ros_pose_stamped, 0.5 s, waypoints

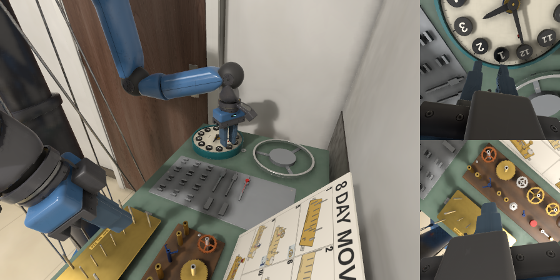R 346 -219 189, 34 31 -89, 67 -74 0, 0. L 423 218 70, 0 0 -100, 68 73 0, 24. Base. Camera 544 -371 477, -25 79 -56, 96 29 -2
right_pose: {position: {x: 0.3457, y: -0.2190, z: 0.1890}, orientation: {x: -0.907, y: -0.349, z: -0.218, w: 0.084}}
right_gripper: {position: 0.0000}
left_pose: {position: {x: 0.4234, y: 0.2181, z: 0.0701}, orientation: {x: -0.368, y: -0.930, z: 0.000, w: 0.002}}
left_gripper: {position: 0.0244}
base: {forward: 0.0000, left: 0.0000, turn_left: 0.000}

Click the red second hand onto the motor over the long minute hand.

right_pose: {position: {x: 0.3452, y: -0.2191, z: 0.1891}, orientation: {x: -0.907, y: -0.349, z: -0.218, w: 0.084}}
left_pose: {position: {x: 0.4961, y: 0.1280, z: 0.0676}, orientation: {x: -0.686, y: -0.728, z: 0.002, w: 0.002}}
base: {forward: -0.0001, left: -0.0001, turn_left: 0.000}
